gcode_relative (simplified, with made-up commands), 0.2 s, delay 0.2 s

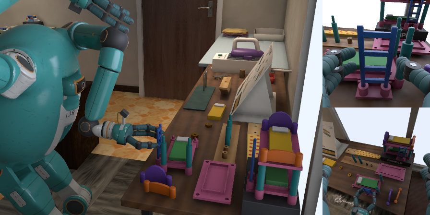R 404 -237 484, 83 24 -50, 24 -97 -8, 126, tips 0 -75 146, 12 74 147, -12 74 147. L 465 -123 83, 99 -7 -12, -8 -100 -1, 57, tips 0 37 145, 12 -36 146, -12 -36 146. Base. Camera 611 -1115 599, -12 92 -37, 99 13 -1

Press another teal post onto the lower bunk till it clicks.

T2 G91 G1 X-23.7 Y2.0 Z5.4 A0.4 B4.8 C-0.1 S54.4
T2 M100 (thumb) 0.0 -1.8 0.0
T2 M100 (index) 0.0 1.6 -0.1
T2 M100 (middle) 0.0 1.7 0.0
